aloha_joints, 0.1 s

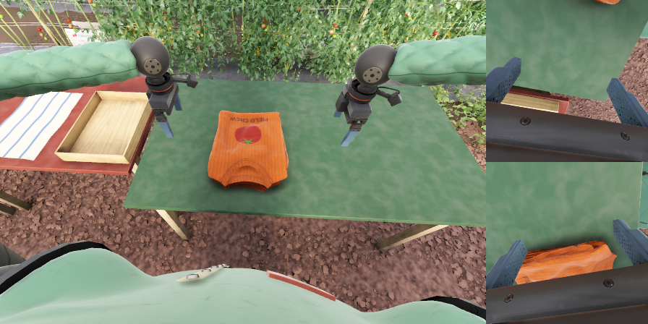R joints 107 52 -121 124 88 -69 -26, 632 -228 242, 1 0 -100, -100 -8 -1, 110. L joints 76 66 -85 128 80 -87 -23, 591 299 242, 0 0 -100, -100 -8 0, 110. Torso joints 794. Base. Head 8 56. Camera 133 11 741, 55 8 -83, 14 -99 0
[1.331, 1.154, -1.492, 2.238, 1.403, -1.518, -0.406, 1.00, 1.868, 0.913, -2.117, 2.158, 1.539, -1.210, -0.449, 1.00, 0.794, 0.000, 0.000, 0.000, 0.140, 0.976]

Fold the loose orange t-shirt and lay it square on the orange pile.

done
